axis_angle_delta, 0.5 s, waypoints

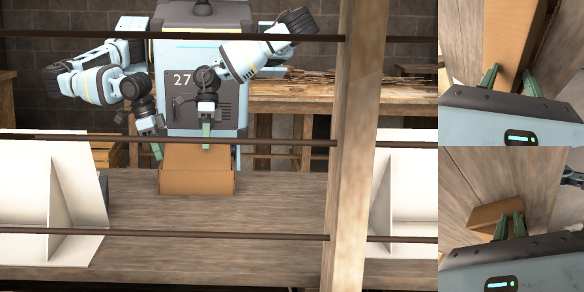R 474 -108 84, 1 31 -95, -100 3 0, 13. L 472 26 107, 47 0 -88, -88 -1 -47, 52. Base. Camera 1902 64 491, -97 0 -26, 0 100 1

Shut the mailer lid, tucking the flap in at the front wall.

right position: 0.0 0.0 -1.1; rotation: -0.84 0.51 -0.18 0.3; gripper: 1.3
left position: -1.0 0.3 -1.0; rotation: 0.00 1.00 0.03 18.2; gripper: 6.2
base: 0.0 0.0 0.0
